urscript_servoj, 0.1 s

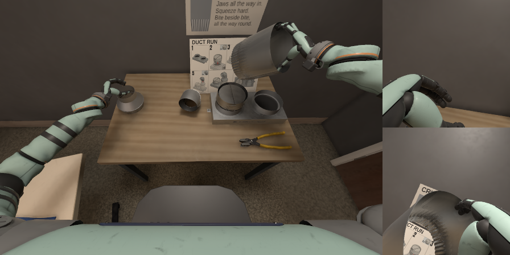R joints 47 86 -45 111 42 -15 83, 566 -273 403, 48 52 -71, 82 2 57, 81, tips 0 -23 93, 17 110 89, 4 110 91. L joints 21 54 -26 95 12 -21 112, 592 299 219, 57 -62 -54, -82 -51 -28, 35, tips 13 -15 104, 18 -63 105, 4 -63 105. Torso joints 287. Base. Head 0 54. Camera 106 0 680, 51 0 -86, 0 -100 0
servoj([0.8214, 1.5069, -0.7796, 1.9391, 0.7255, -0.2671, 1.4402]) # right
rq_move(0) # right
set_thumb([0.000, -0.023, 0.093]) # right
set_index([0.017, 0.110, 0.089]) # right
set_middle([0.004, 0.110, 0.091]) # right
servoj([0.3709, 0.9362, -0.4623, 1.6524, 0.2112, -0.3676, 1.9466]) # left
rq_move(143) # left
set_thumb([0.013, -0.015, 0.104]) # left
set_index([0.018, -0.063, 0.105]) # left
set_middle([0.004, -0.063, 0.105]) # left
set_torso([0.287])
set_base([0.000, 0.000, 0.0000])
set_head([0.0006, 0.9510])

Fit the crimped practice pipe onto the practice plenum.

servoj([1.0382, 1.5704, -1.0041, 1.8702, 0.9569, -0.3316, 1.3304]) # right
set_thumb([0.012, -0.051, 0.062]) # right
set_index([0.025, 0.121, 0.079]) # right
set_middle([-0.001, 0.133, 0.069]) # right
servoj([0.4644, 0.9707, -0.5556, 1.5994, 0.3583, -0.5428, 2.0189]) # left
rq_move(141) # left
set_index([0.018, -0.064, 0.106]) # left
set_middle([0.004, -0.064, 0.105]) # left
set_torso([0.288])
set_base([0.000, 0.000, -0.0001])
